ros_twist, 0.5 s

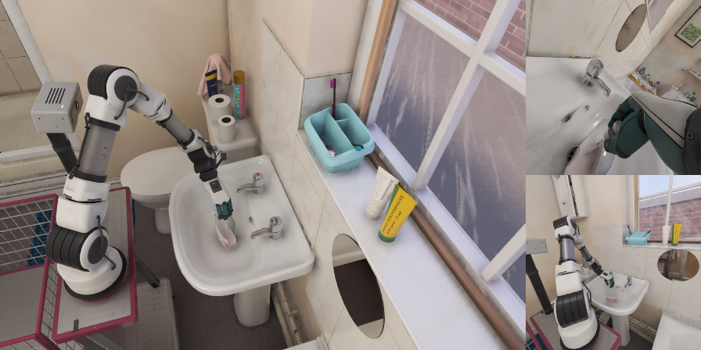R 690 64 832, 2 -10 -99, 25 -96 11, 20, tips 15 30 124, 21 64 125, 4 65 125, -13 60 122. Camera 579 -745 1858, 21 66 -72, 96 -28 1

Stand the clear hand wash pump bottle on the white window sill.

twist: {linear: {x: 0.004, y: -0.006, z: 0.064}, angular: {x: 0.00, y: 0.01, z: 0.16}}
gripper: {position: 0.005}
thumb: {thumb_x: 0.000, thumb_y: 0.003, thumb_z: 0.000}
index: {index_x: 0.000, index_y: 0.000, index_z: 0.000}
middle: {middle_x: 0.000, middle_y: 0.000, middle_z: 0.000}
ring: {ring_x: 0.000, ring_y: 0.000, ring_z: 0.000}
